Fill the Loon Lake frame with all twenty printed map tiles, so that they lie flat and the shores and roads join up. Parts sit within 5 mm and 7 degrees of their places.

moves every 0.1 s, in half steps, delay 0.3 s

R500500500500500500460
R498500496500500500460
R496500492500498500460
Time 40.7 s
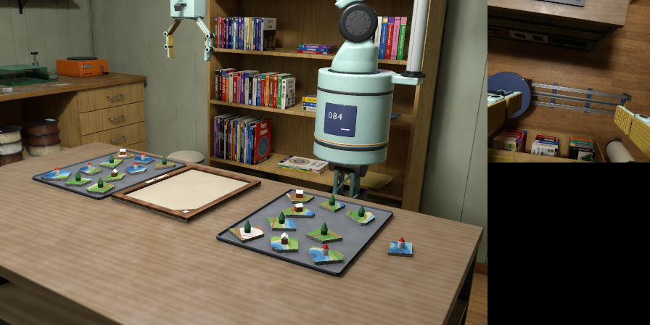C517 R447550752500600500416500555176e520374737

R487500474500494500500
R474500453500490500500
R465500432500484500460
R457500419500482500460
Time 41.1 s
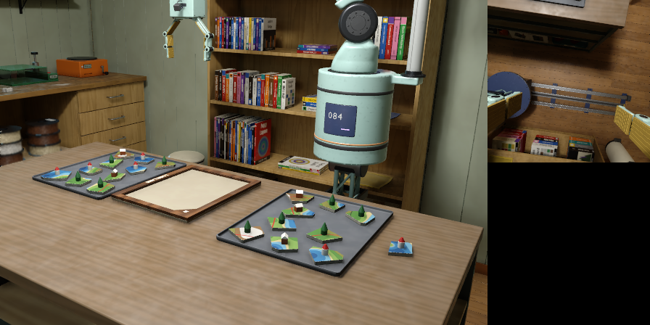C517 R446550751500600500416500554175e520374737

R454506412500480500460
R452514411499480502460
R452530411499480502460
R454542412496480502460
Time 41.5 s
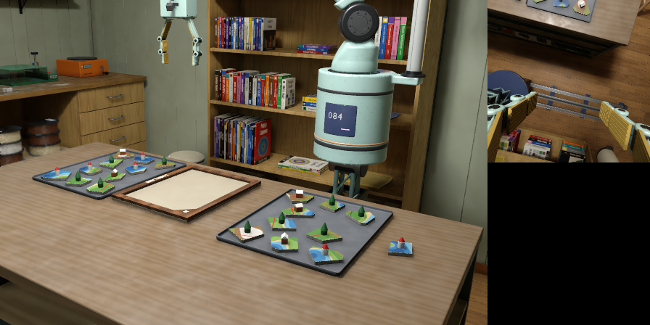C517 R438550736500600501410500544122e516376730

R452558411496480502460
R453568414496480502464
R451578413498480503500
R452584411498480503500
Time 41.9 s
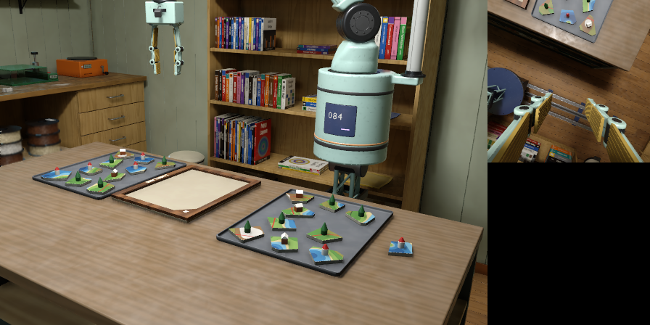C517 R428557717501600501405501530064e507382719

R454588412498480503500
R452592411498480503500
R452592411495480504500
R452590411495480504500
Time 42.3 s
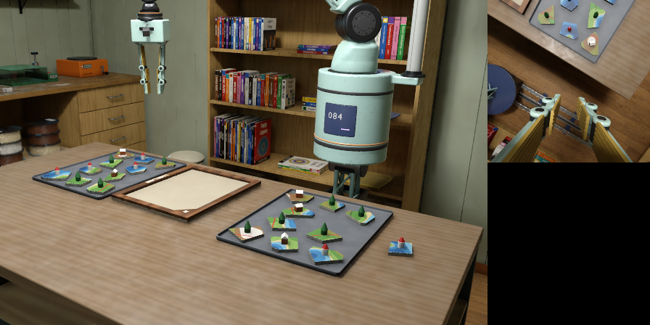C517 R418573699502600502401501515035e493395708

R453584414497480505500
R452580411497480505500
R455570418497480505500
R460560428497482505500
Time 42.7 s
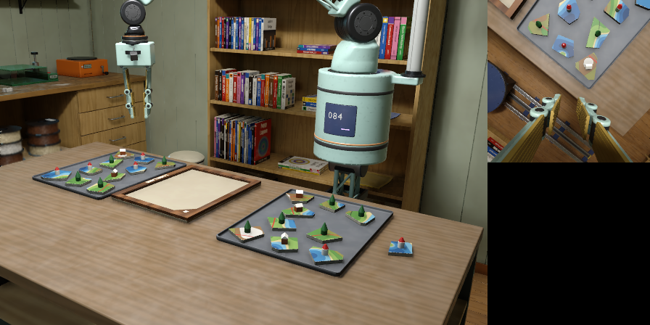C517 R408592680502600501400502501035e480413695

R470544448497488505500
R483528471497494505500
R492516487
hold
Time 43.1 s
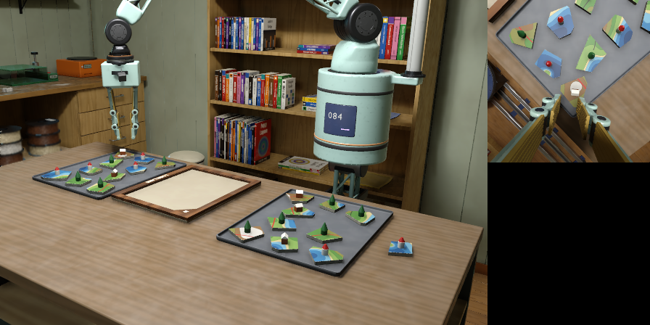C517 R400606663502600501401502487035e471429683

hold
hold
hold
R499506502
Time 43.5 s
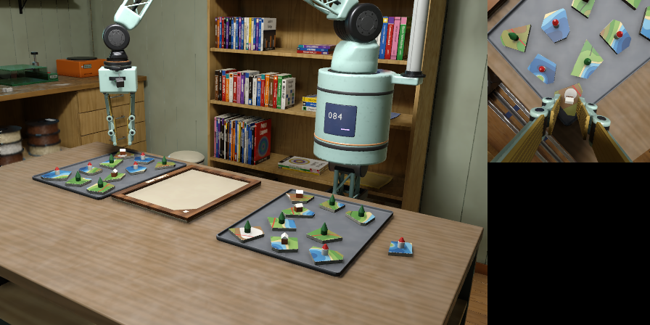C517 R398609661500600500401500486035e470433681

R496514502
R497530501
R498540499
R500534500
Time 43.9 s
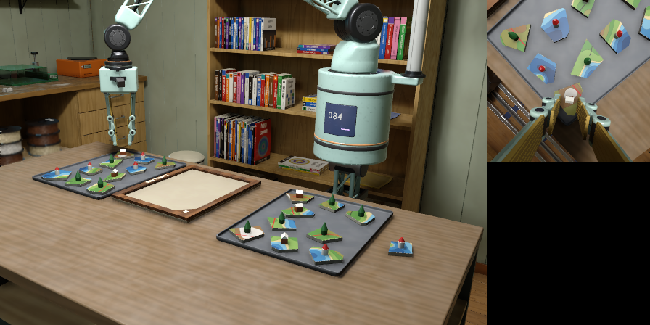C517 R398610661500600500401500486035e470433681

R500522500
hold
hold
hold
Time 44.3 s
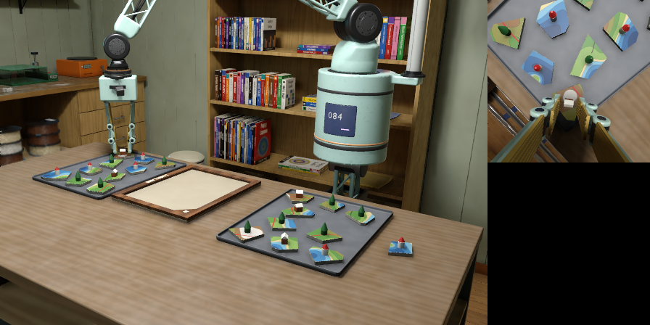C517 R398617661500600500401500486035e467438680

R500500500500500500465
hold
hold
hold
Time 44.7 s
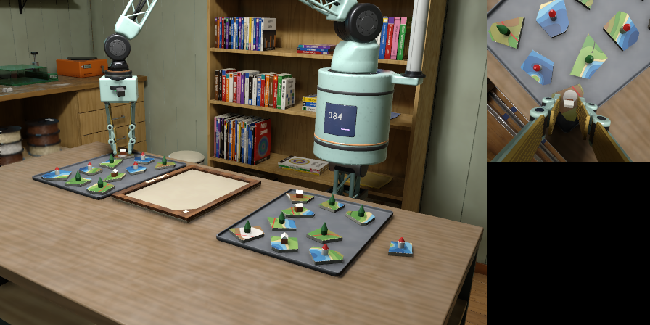C517 R398617661500600500401500486035e467438680

hold
hold
hold
hold
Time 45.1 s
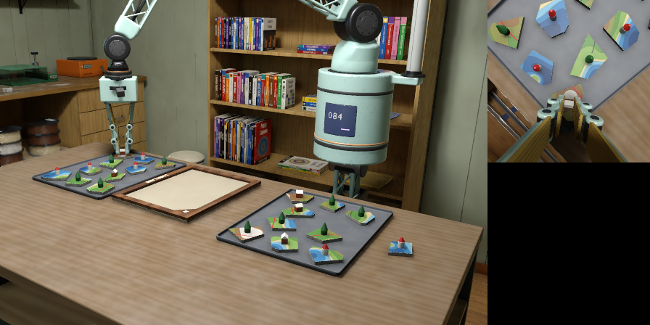C517 R398617661500600500401500486017e467439680

R505486493500502500500
R511472484500508500500
R524454458500524500500
R537446433501538498500
R550450410501550498500
R559464397501558498500
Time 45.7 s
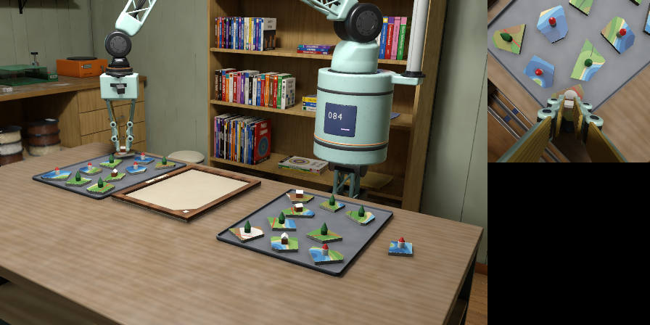C517 R399613659499600500400499490017e468436680

R562484392499560497500
R562494392499560497500
R561500394497560498500
R560500393497562498500
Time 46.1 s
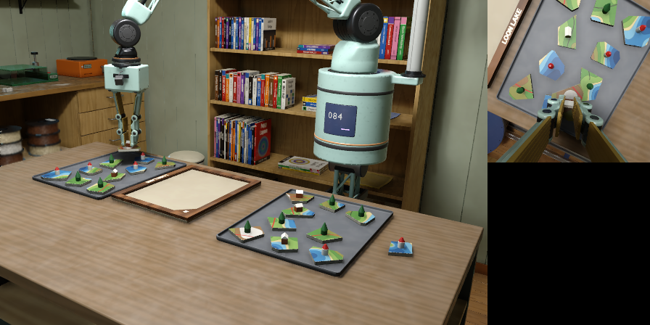C517 R410604639499600501404499528017e477427668

R560500393497562498500
R561502391498562499500
R562502392498560499500
R562500392498560499500
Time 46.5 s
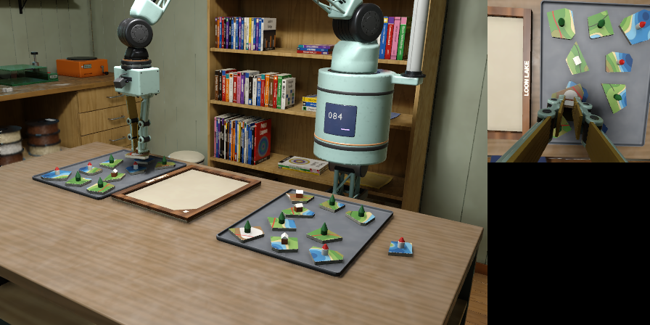C517 R423604617499600501426499567017e485426653

R561500394496560499500
R560500393496562499500
R561500394498560499500
R560500393498560499500
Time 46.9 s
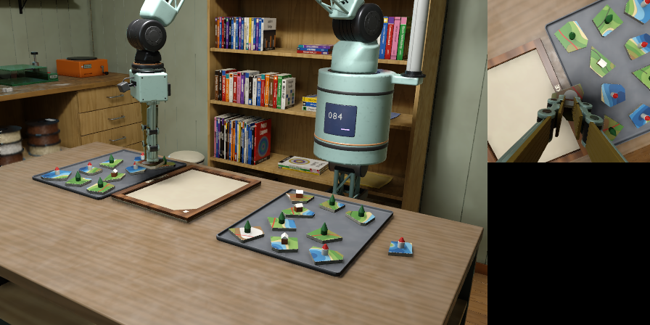C517 R436604594500600501463499593017e494427638

R560500393497560501500
R560500393496560499500
R560508396496560499500
R556520402497556501500
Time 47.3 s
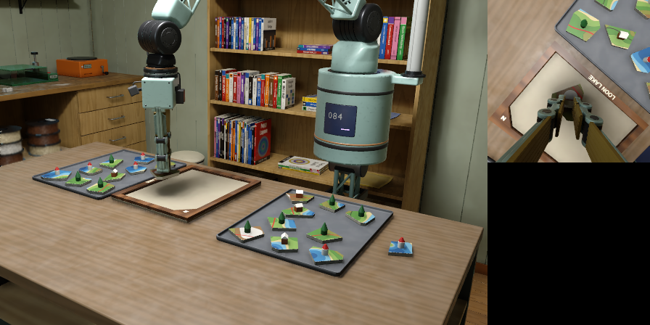C517 R449604571500600502507498600017e504429624

R544530423497544501500
R530536446496530499500
R515532471496516499500
R504524491496506499500
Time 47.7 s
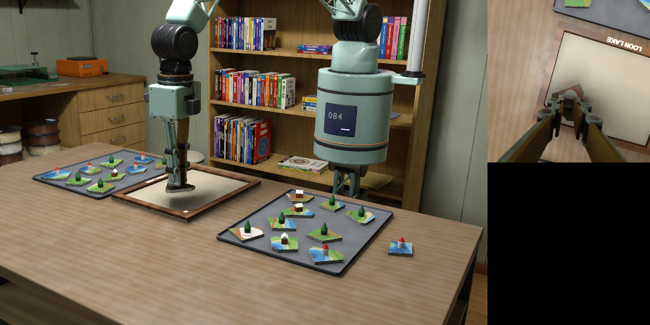C517 R461606550500600502547499588017e513434611

R499512502
hold
hold
hold
